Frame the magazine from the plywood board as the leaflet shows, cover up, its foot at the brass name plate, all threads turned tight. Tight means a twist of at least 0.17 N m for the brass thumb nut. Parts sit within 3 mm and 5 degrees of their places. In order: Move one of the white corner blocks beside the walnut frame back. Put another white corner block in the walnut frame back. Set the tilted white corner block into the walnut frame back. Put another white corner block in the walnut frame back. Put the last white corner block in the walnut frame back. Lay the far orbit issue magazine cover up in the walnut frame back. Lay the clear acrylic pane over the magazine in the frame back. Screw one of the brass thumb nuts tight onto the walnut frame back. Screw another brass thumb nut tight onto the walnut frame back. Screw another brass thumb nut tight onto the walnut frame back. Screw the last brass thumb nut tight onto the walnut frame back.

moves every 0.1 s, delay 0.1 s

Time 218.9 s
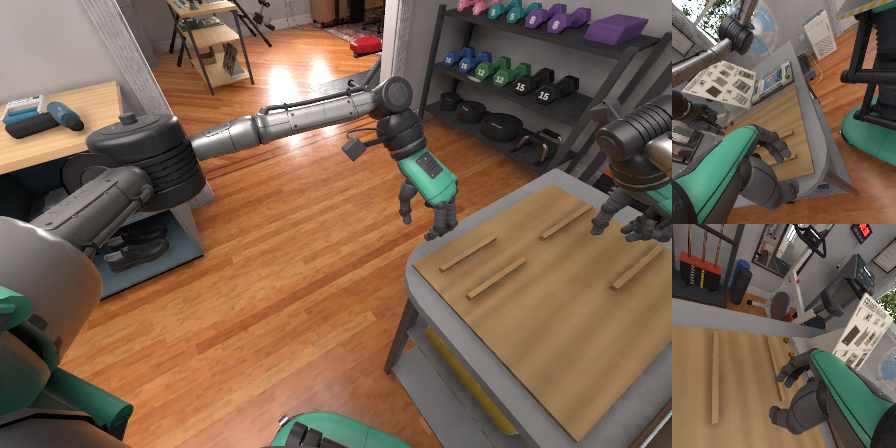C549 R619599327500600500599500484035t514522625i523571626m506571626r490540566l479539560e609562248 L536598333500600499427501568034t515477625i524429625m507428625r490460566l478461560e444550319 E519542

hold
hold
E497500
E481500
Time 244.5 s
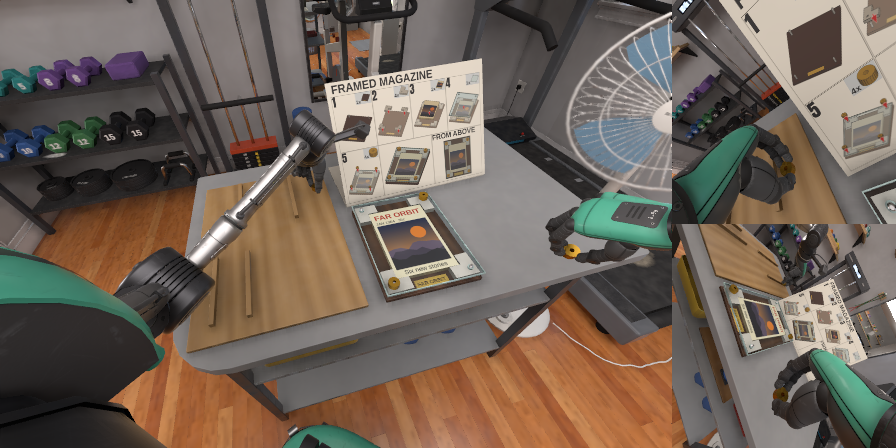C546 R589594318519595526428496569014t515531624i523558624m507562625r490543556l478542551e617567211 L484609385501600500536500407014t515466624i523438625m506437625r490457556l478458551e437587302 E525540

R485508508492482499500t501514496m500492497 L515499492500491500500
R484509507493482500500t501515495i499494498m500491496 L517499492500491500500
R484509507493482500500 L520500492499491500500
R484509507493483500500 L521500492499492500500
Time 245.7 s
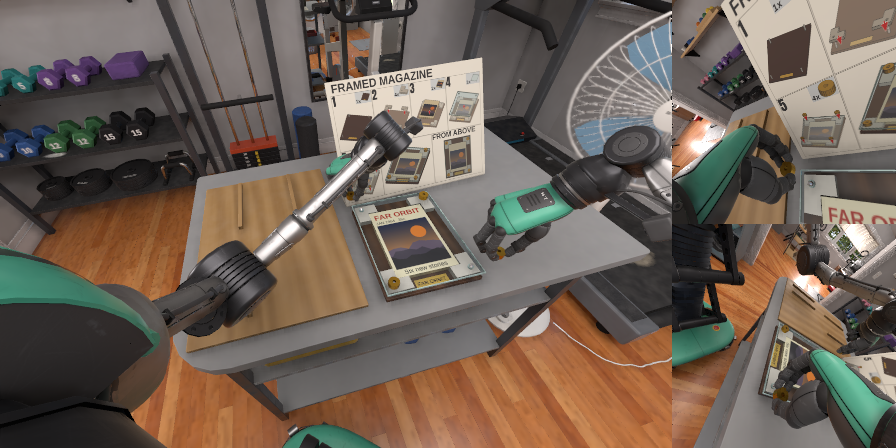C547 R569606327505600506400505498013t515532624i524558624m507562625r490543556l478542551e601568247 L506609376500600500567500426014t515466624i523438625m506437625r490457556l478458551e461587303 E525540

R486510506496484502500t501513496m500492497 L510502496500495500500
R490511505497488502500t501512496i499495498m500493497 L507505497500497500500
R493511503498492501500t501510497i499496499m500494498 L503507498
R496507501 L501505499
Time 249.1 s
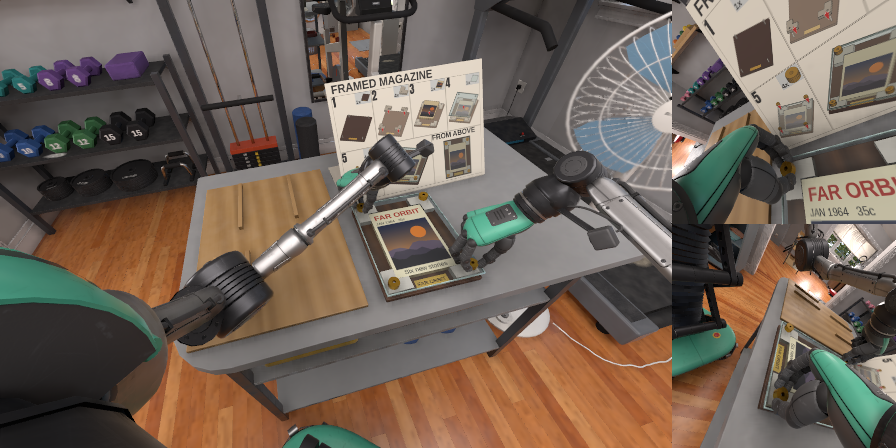C546 R563617329501600500400501507013t515532624i524558624m506562625r490543556l478542551e595570251 L511617374500600500545500411014t516466624i524438625m506438625r490457556l478458551e458590301 E525540

R501502499500553500500 L499501499500553500500
R501502499500553500500m499490496 L499501499500553500500e454493501
R501502499500553500500 L499501499500553499500
R500502498501553500500 L498501499499553499500
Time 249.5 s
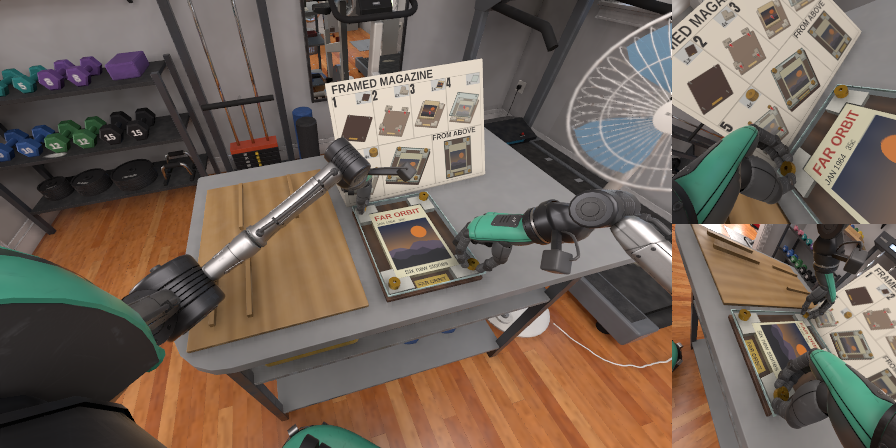C546 R562617329501600499431501572013t515533624i524559625m506563625r490543556l478542551e603577235 L511617374499600500473500404014t516466624i524438625m506437625r490457556l478458551e440590300 E525540

R500502498501553500500 L498501500499553499500
R500502498500553500500 L499501500500552499500
R500502498500553500500t502512496i498492497 L499501501500552499500
R500502498500553500500 L499501501500553499500
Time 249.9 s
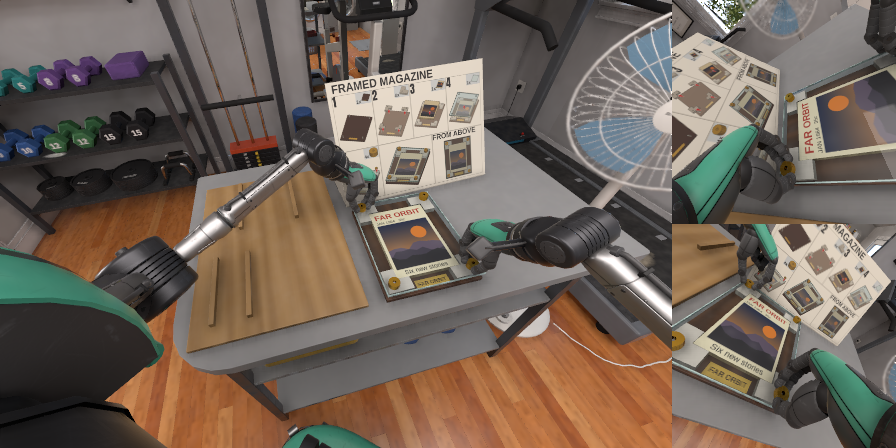C546 R562616329499600500498500600013t515534624i524560625m505563625r490543556l478542551e602581229 L510617374499600499415499447014t516466624i524438625m506437625r490457556l478458551e431583304 E525540

R500502498499553499500 L499501501500553500500
R500503498499553499500 L500501501500553500500t499486495m500506497
R499502498499552499500t500511497i498490497 L500502501500551500500
R499502498499544499500e467505526 L500501501500544499500
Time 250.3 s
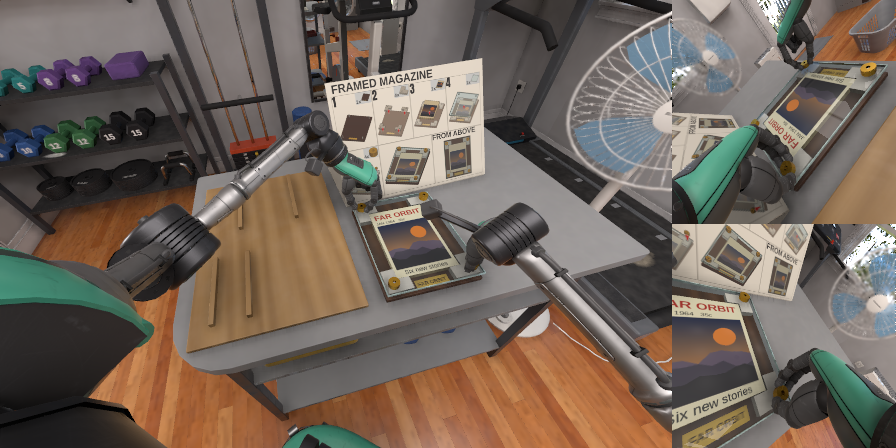C547 R562617329499600501566500576013t517534624i524560625m505563625r490543556l478542551e590589236 L510617374499600499402499518014t516466624i524437625m506438625r490457556l478458551e440576312 E525540

R499502497499534499500 L500501501500533500500
R499502497499519500500 L500501501500519500500
R499502497499508500500
L500501500
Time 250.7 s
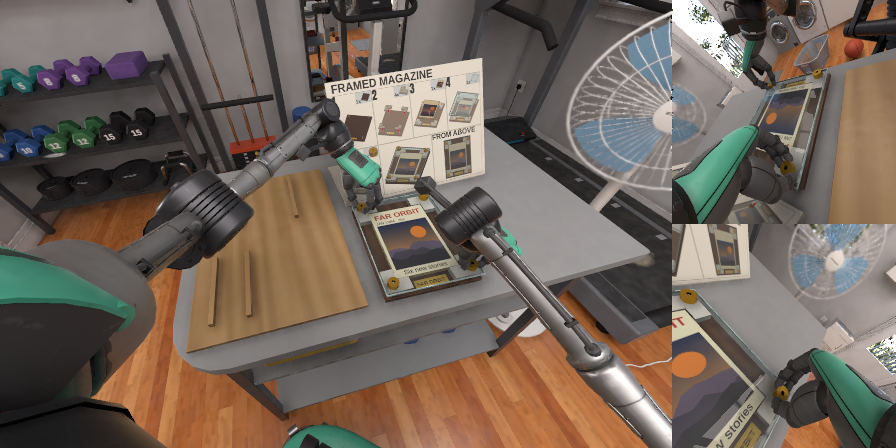C547 R562616329499600501590500544013t517533624i524560625m505563625r490543556l478542551e580590245 L510617374500600499416500555014t516466624i524437626m506437625r490457556l478458551e454566318 E525540

hold
Rt499509497i498493497m500492497 Lt499489497i499507498m500505499
Rt500503499i499498499m500497499 Lt500496499i500502499m500502499
Rt500499500i500501500m500501500 Lt500501500i500499500m500499500
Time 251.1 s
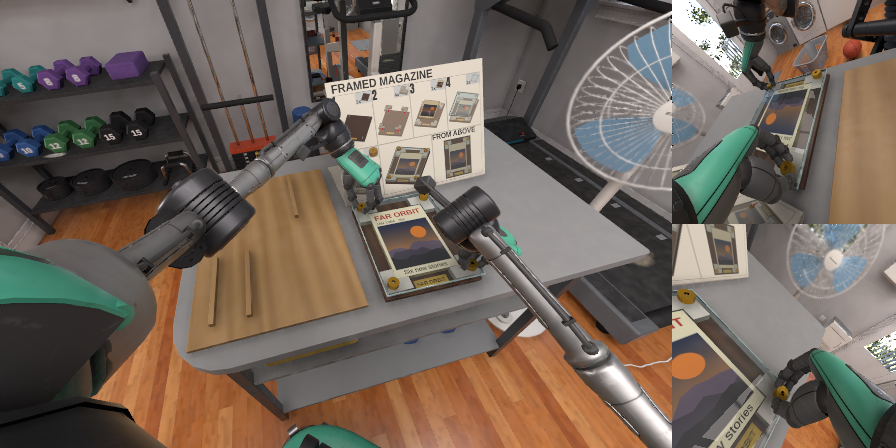C547 R562616329500600501590500543014t516533624i524560625m506563625r490543556l478542551e579590245 L510617374500600499416500555014t516466624i524437626m506437625r490457556l478458551e454566318 E525540

Rt500499500i500501500m500501500 Lt500501500i500499500m500499500
R500502498499498500500t500498500i500501500m500502500 L500501500500498500500t500502500i500498500m500498500
R500501498499490500500t500497500i500501500m500502500 L500500500500491500500t500502500i500498500m500498500
R500501498500481500500t499494500i500505500m500505500r500499501l500499501 L500499499500481500500t500505500i499495500m500495500r500501501l500501501
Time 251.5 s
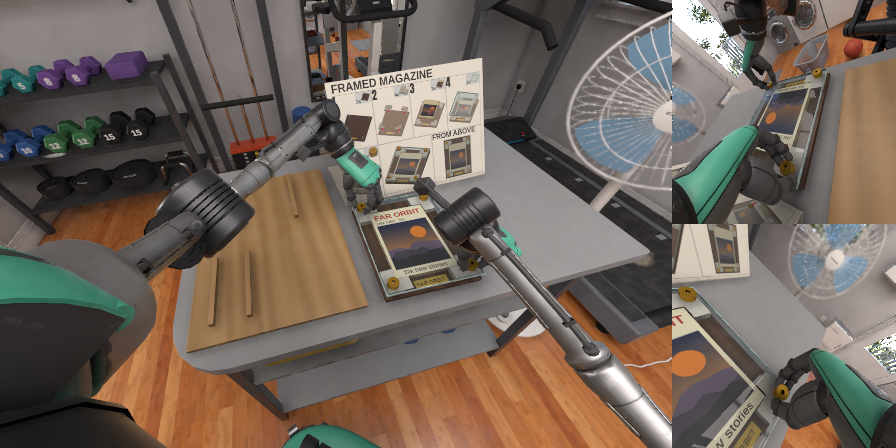C547 R562617329500600500589500546018t517531624i524563625m506565625r490543556l478542551e579590245 L510617374499600499415500553019t516468624i524435625m506435625r490457556l478458551e454566318 E525540

R500501499500467501500i499506500r500497503l500500503 L499500498500467500500t499506500m500497500r500501502l500500503
R501501499500455501500t499496500i499506500r500498506l500499504e536493474 L499500498500455500500r500502506l500501504
R501500499500449500500t498497500i500505500m501502500l501497504 L499499498500449500500r500501504l501502506
R501500499500448500500t499498500m501502500r500500503l501498504 L501499498500448500500
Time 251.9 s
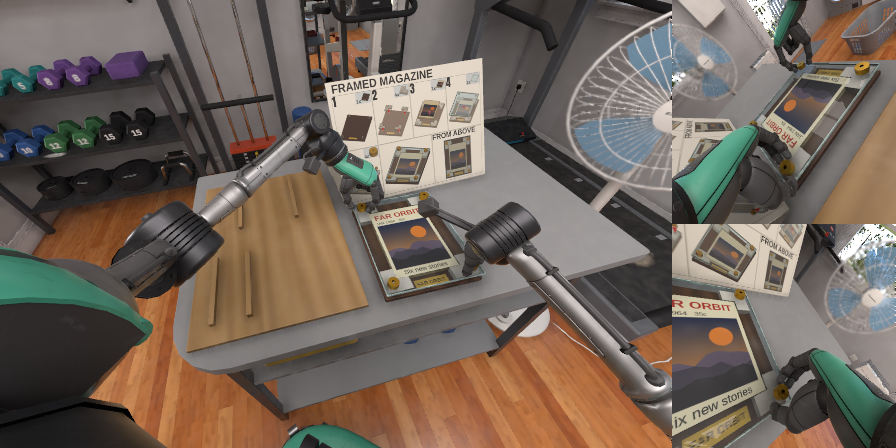C546 R562617329500600500556500583029t516526624i523569625m506569625r490540561l478541555e589589238 L510617374499600499400499505028t515474624i523431625m506431625r490459560l478459555e441575313 E525540

R501500500500448501500r500500502l501499504 L501500498500448499500i501501500r500502503l500500502
R501500500500447502500t500501500i500501500m500499500r500500504 L501500498500448499500t500501500l500500502
R502500500500447501500t501510499i500496500m500495499r500500502l500500501 L501500499500448499500r500501503
R502500500500448501500t502520495i499491498m500490497r500501498l500501498 L501500500500448500500e511516488
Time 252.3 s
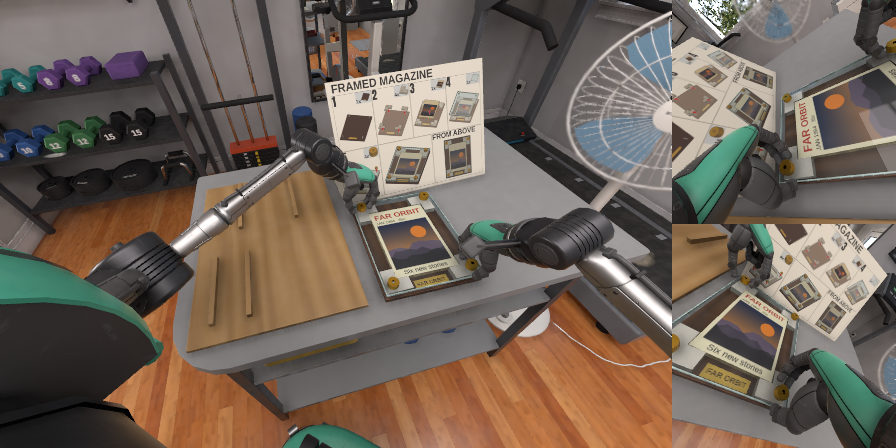C547 R562617328501600499485501599030t515525624i524571625m506570625r490540565l479539559e601582230 L510617374500600499423499436029t515475624i524431625m506431625r490461564l478460559e429582305 E525540

R502500501500448501500t503527490i499486497m499487495r500500497l501500497 L501501500500448500500r500499501l501501501
R501499501500448502500t499490502i500502501m500503501r500500502l500500501 L501500500500447500500r500499501
R500498502500448502500t497486503i501505502m500505502r500500502l500500502 L501500500499447501500r500499501
R500499502500447501500t496485503i501506502m501506502r500500502l500500502 L501500501499447501500
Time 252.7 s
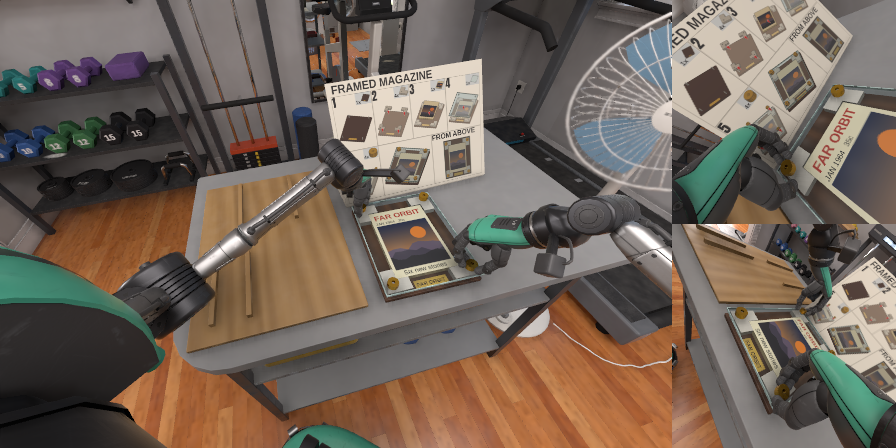C546 R562617329501600499422501563020t517532623i523566625m506566624r490540564l479539558e604576234 L510617374502600500486500401029t515475624i524432625m506431625r490460565l479461560e436589301 E525540

R500499502500447501500t498494501m500502501r500500501 L501501501499447501500
R499500501500449501500t500501500i500501500 L501501500500449502500
R499499501500457500500r500500501 L501500500499457502500e543490507
R499499501500467500500i500499499m500499499 L501499499499467502500
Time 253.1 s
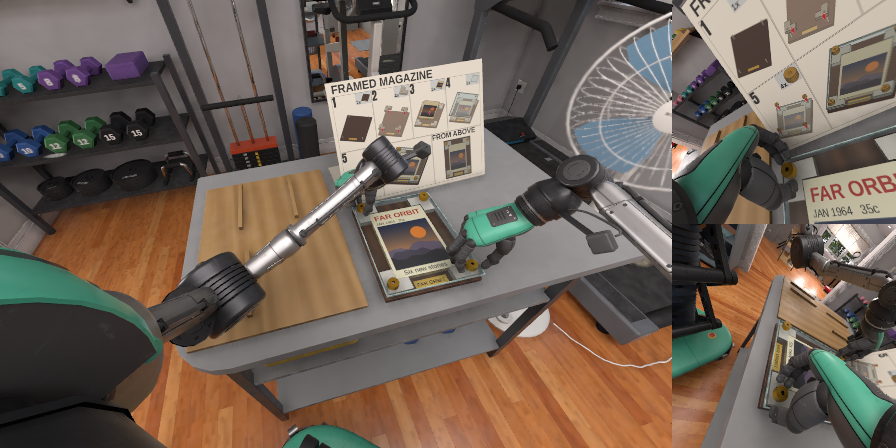C546 R562617329499600500400499496032t515523625i524570626m506570626r490540566l479539559e596571250 L510617374502600501555500416029t515475624i524432625m506431625r490460566l479461560e455590301 E525540

R500499500500482500500 L501499499499481501500
R499499500500493500500
R500500499500499499500 L500500499
hold
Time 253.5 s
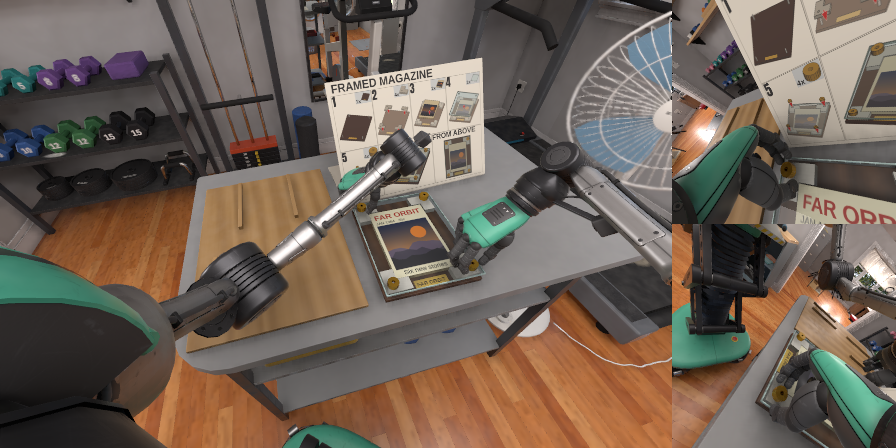C547 R562617329499600500404499473030t515524625i524569625m506569625r490540566l479539559e591567257 L511617374501600500573499431029t515475624i524432625m506431625r490460566l479461560e464587302 E525540

hold
R499500499t500505499i500499500m500498500 L500500500500500501500t500499500i499503500m500502500
Rt500507499i500493500m500496500 Lt500493500i499505500m500504500
R499499499500499500500t500506500i500491501 Lt500491500i500505500m500504500
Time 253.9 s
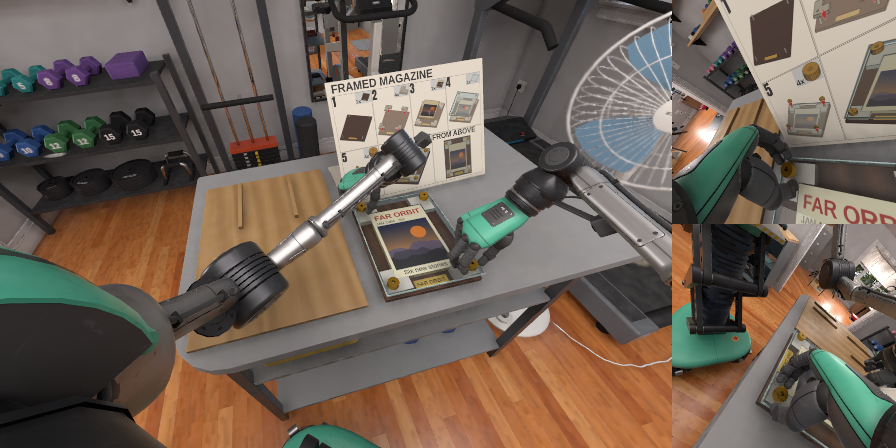C547 R562617329500600500404500473026t515527624i524568625m506568625r490540566l479539559e591567257 L511617374500600500573500431027t515474624i524433626m506432625r490460566l479461560e465587302 E525540

Rt500504500i500496500m500496500 L500500500500499500500t500497500i500505500m500504500
Rt500498500i500497500m500496501 L499500500t500502500i500504500m500504500
R499500500500502500500m500496501 L499500500500502500500t500501500i500501500m500499500
R499500500500510500500t500504499m500501500 L499500499500510500500t501494499i500502499m500501499r500500499l500500499
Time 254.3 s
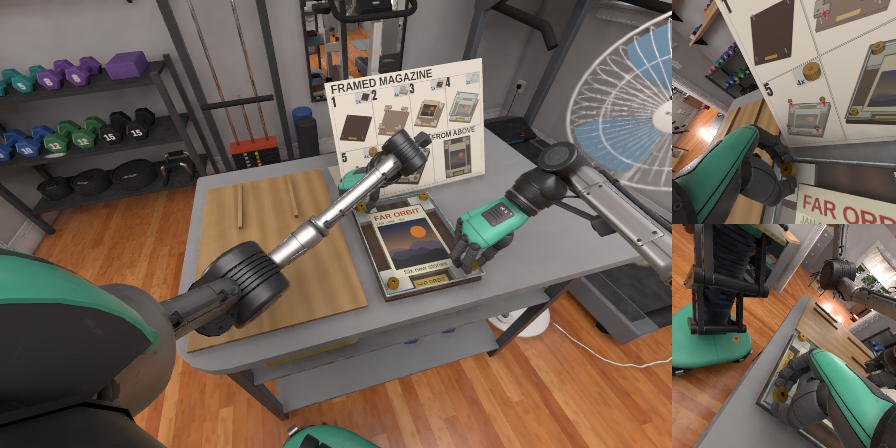C547 R562617329500600500404500472019t515528625i524561625m506562626r490540566l479539559e591567257 L511617374500600500573500432019t515471624i524438626m506438625r490460566l479461560e465586302 E525540

R500500499500520500500t501512498i499496499m500498498r500500498l500500499 L500499499500520500500t501491498i499503498m500502499r500500497l501500497
R501500499500534500500t502518495i498493497m500495497r500500497l500500497 L499499499500534500500
R500500498500545500500t502519494i498492497m500494497r500500497l501500497e527516460 L499499499500545500500t500492498i499505498r500500497l501500497
R499500498500551500500i499492497m500493497r500500497 L498499498500551500500t499491498i499506499m500503499r500500497l501500497
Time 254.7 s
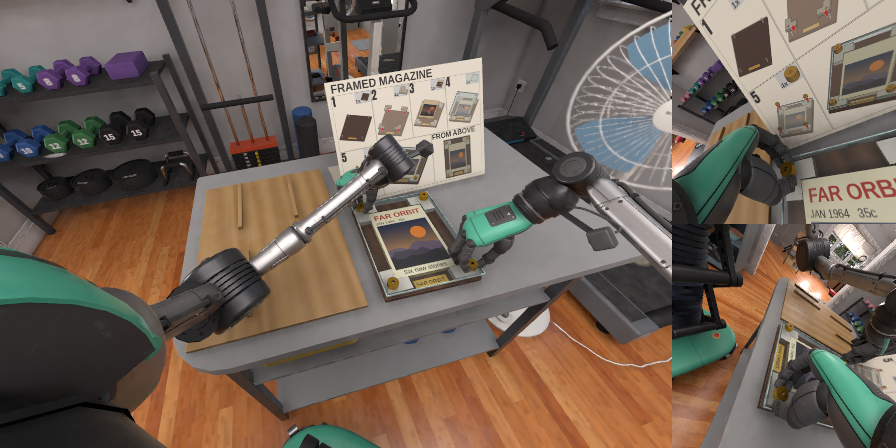C547 R562617329500600500400500508014t514532624i524560625m506562625r490540564l479539557e595571251 L510617374499600500545500411016t516469624i523438625m506438624r490460563l479461557e457589301 E525540

R499499498501552500500t503516495r500500497l501501498 L498499498500553500500t499490497m500504498r500500497e450497498
R499499499501553500500m499492497r500500497l500500498 L498499499500553499500t499489497i499508498m500505498r500500497l500500498
R499500499501552500500r500500497l500500498 L498499499500553499500t499488496i499510497r500499497l500500498
R499500498501552500500t505516496r500501497l500500498 L498499499500553499500t498487496m500506498l500499498
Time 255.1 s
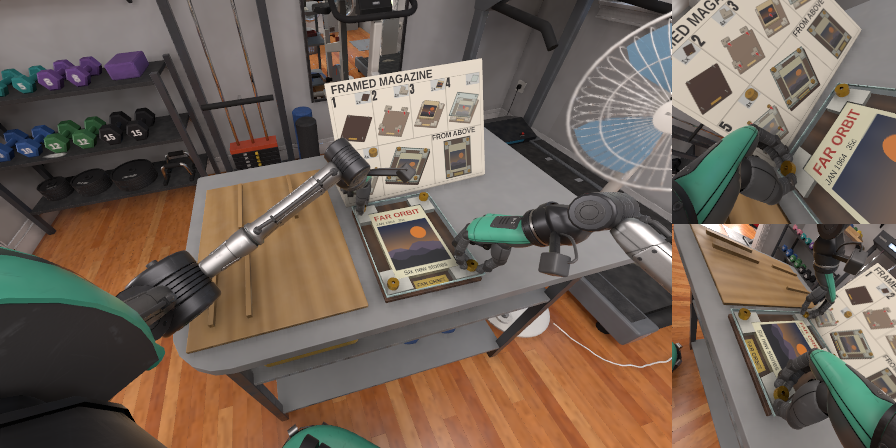C547 R562617328500600499432501573013t513533624i524559625m506563625r490540560l479540555e604575235 L510617374499600500473499404014t517467624i524437626m506438624r491460559l479461554e438589301 E525540

R499500498500552500500 L498499500500552499500l500499498
R498500499500553500500t505515495i498492497r500501498l500501498 L498499501500552499500t499488496r499499499
R498500500500553500500 L498499501500552499500
R498500500500552499500 L498499502500552499500
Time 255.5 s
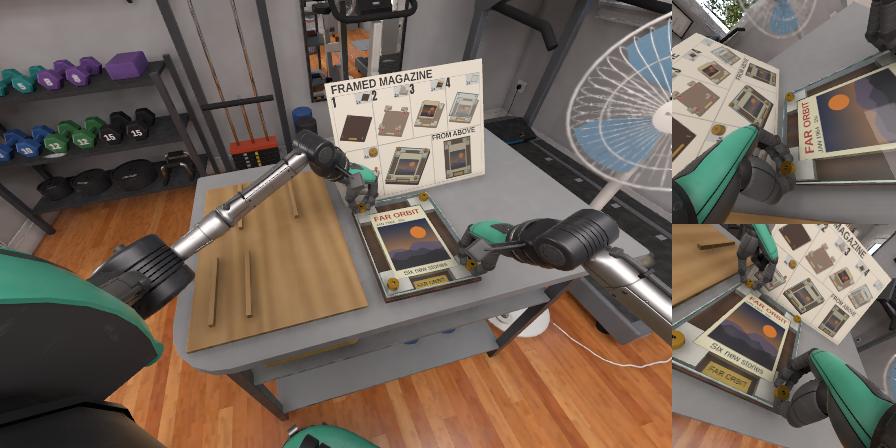C546 R561617328499600500498500600013t514534624i524560625m505563625r491541557l479540552e604580229 L510618374498600500415499447014t515467624i524438625m506438625r490459557l479460552e430583304 E525540

R499500500500552499500i498491497m500490496r499501499l500501499 L498499502500552499500m500507497r500499499l500499499
R499500500500553499500 L498499502500553499500
R499500500499552498500 L499499502500551500500
R498500499498544498500r500502499 L499499502500543500500r500499499l500499500
